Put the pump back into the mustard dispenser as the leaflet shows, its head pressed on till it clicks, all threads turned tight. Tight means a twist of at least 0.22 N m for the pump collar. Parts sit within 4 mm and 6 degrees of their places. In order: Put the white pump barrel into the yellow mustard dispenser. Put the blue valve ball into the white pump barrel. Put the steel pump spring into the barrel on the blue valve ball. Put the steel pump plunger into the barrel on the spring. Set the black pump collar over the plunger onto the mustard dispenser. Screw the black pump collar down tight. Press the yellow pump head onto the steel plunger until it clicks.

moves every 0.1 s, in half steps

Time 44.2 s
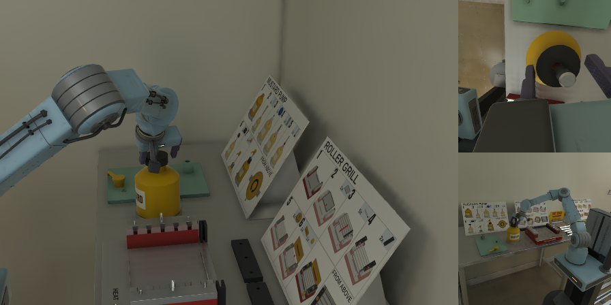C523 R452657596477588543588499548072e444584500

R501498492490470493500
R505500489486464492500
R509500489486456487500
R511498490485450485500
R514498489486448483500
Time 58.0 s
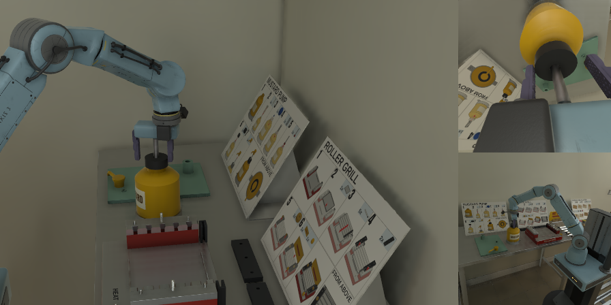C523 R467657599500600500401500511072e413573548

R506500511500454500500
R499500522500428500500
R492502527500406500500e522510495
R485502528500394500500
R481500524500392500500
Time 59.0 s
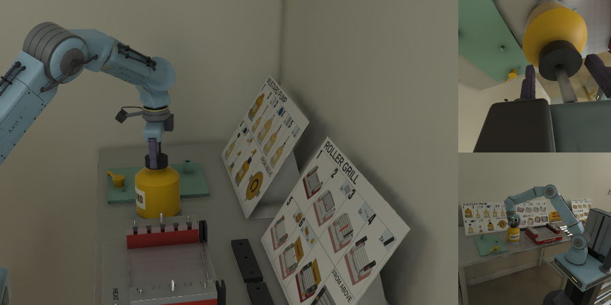C523 R459658608501600500508500400072e420575544

R469500491500392500500e507490475
R472500483500392500500e509490471
R477500479500394500500e509490469
R481498474500394500500e513490466
R486498472500396500500e515492465
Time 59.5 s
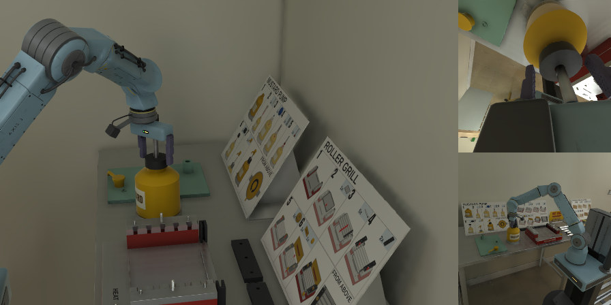C523 R452657604500600500590500456072e422572535

R492500473500408500500e514496469
R497500477500426500500e511500474
R502500486500448500500e510502483
R506500492500468500500
R504502495499484502500
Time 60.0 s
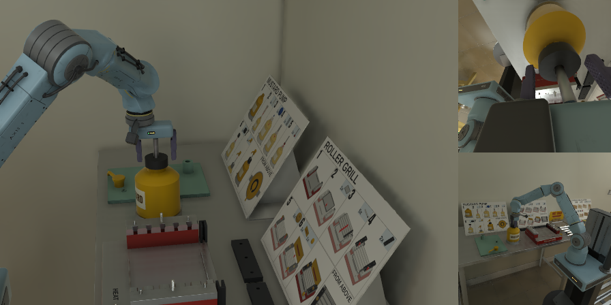C523 R451657598500600500599500517072e425572529

R502502496500494500500
R500500500500498500500
hold
R500500500
hold
hold
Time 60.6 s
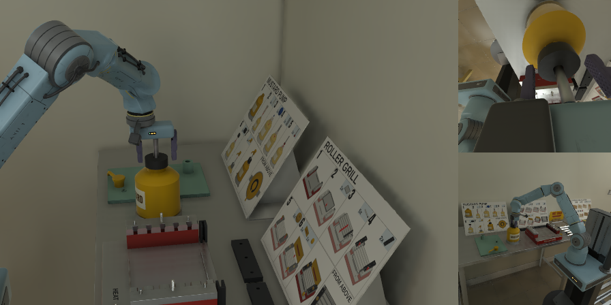C523 R451657598500600500598500520072e426572529

hold
R504500502
R508500501498500499482
hold
hold
hold
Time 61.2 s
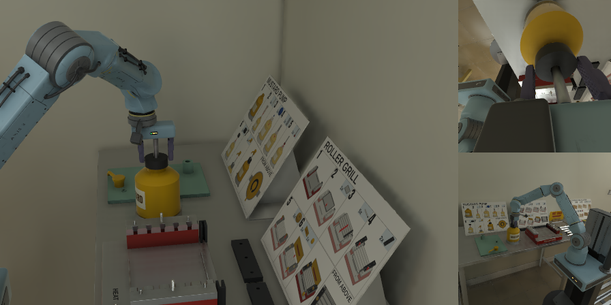C523 R453658598500600499598500520057e426573529

hold
hold
R500500500500502500495
R498500504500514500500
R499500506500528500500
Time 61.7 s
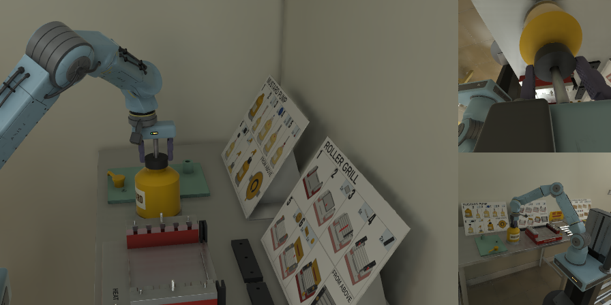C523 R453658599500600499599500515057e426573530

R500500511500546500500
R502500516500564500500
R504500519500582500500e490502522
R508500521501590498500e491504525
R511500520501594498500
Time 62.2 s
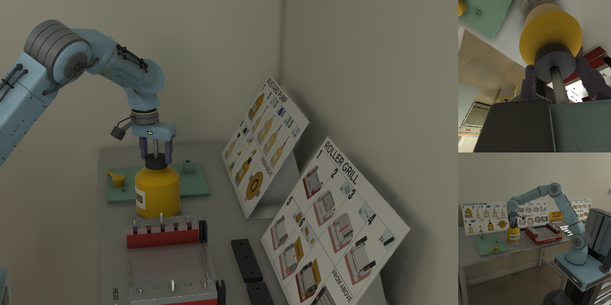C523 R453658603500600499588500452057e423573535

R514500517501594498500
R518500514501594498500
R519500511500596500500
R521500507500596500500e494506519
R521500503500596500500e495506517
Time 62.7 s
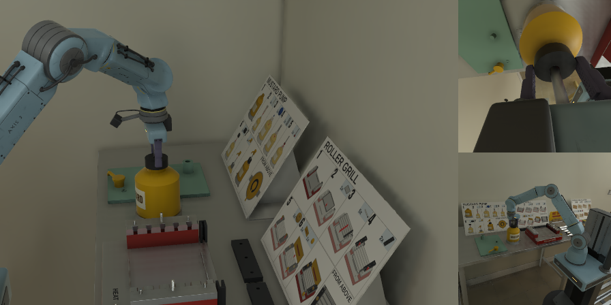C523 R459658606500600500516500401057e420574542

R521500498500594500500e491504516
R519500496500592500500e492502514
R517500492500584500500e492500512
R512500492500572500500e492500508
R510500491500566500500
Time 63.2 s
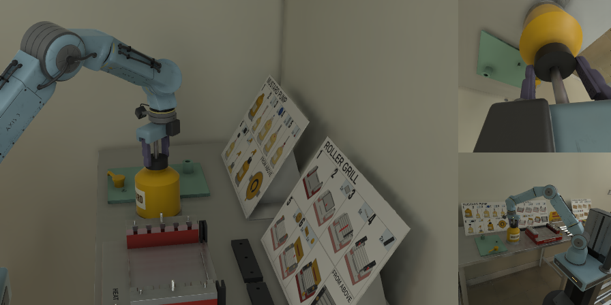C523 R464658605500600500439500421057e418575546

R509500491500562500500
R507500490500556500500
R504500491500552500500
R504500491500548500500
R502498490500546500500
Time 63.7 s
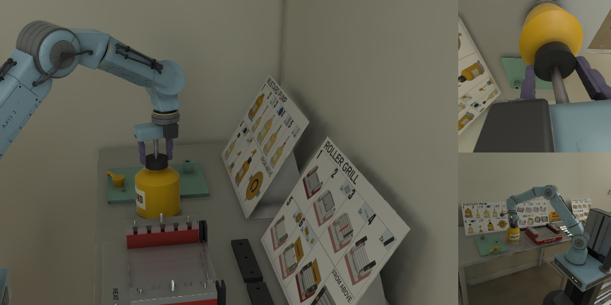C523 R466658602500600500407500462057e415574547

R503498488500542500500
R502498490500538500500
R500500491500528500500e499496497
R498500495499518502500
R499500497
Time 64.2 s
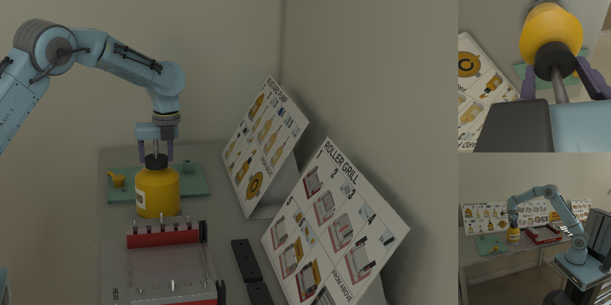C523 R467658600501600500401501489057e414573547

hold
hold
R498500499500502500510
hold
hold
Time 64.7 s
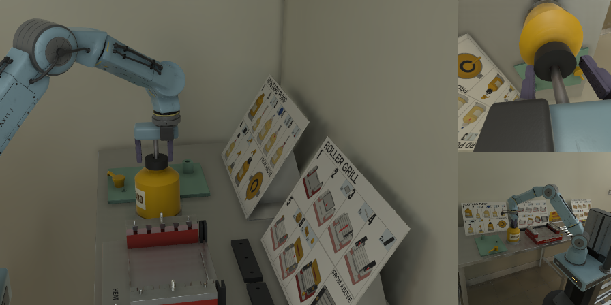C523 R467658600501600500401501490067e414573547

hold
R500490500499500502490
R501474503
R490464517500500500500
R469468541
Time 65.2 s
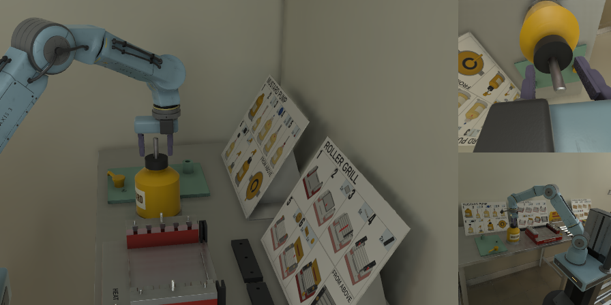C523 R466653602500600500400500491057e413573548

R449490561
R441524568
R441550568500500500493
R442560566
R443560564e490534546
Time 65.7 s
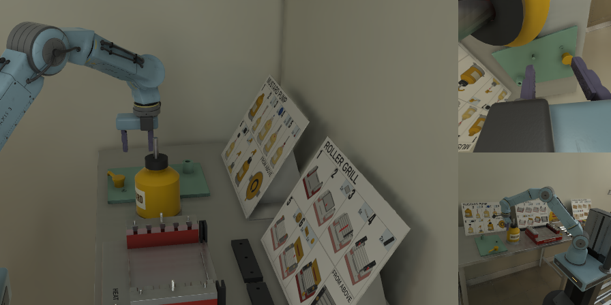C523 R451660620500600500400500491050e407577559

R443560564500500500500e490538546
R445562565
R446560562
R452552553
R462538540
